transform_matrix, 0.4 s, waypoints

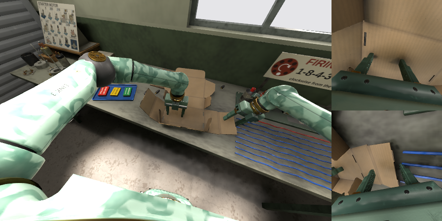R 534 -249 30, 0 40 -92, 1 -92 -40, 66. L 528 46 15, -5 0 -100, 1 -100 0, 70. Base. Camera 152 16 510, 61 13 -78, 22 -98 0
right matrix: 1.000 0.007 0.002 0.534 0.006 -0.917 0.398 -0.249 0.005 -0.398 -0.917 0.030; gripper: 0.066
left matrix: 0.999 0.006 -0.048 0.528 0.006 -1.000 -0.001 0.046 -0.048 0.001 -0.999 0.015; gripper: 0.070
base: 0.000 0.000 0.000

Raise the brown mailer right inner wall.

right matrix: 1.000 0.006 -0.001 0.535 0.006 -0.911 0.412 -0.240 0.002 -0.412 -0.911 0.031
left matrix: 0.998 0.003 -0.059 0.528 0.002 -1.000 -0.007 0.046 -0.059 0.007 -0.998 0.004
